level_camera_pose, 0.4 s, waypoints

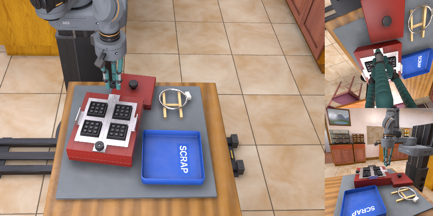R -127 898 951, 1 100 -1, 90 -1 44, 26. Base. Camera 1895, 3 73 68, 100 -5 0
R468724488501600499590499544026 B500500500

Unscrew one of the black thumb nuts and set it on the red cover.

R469734502501600500598499519016
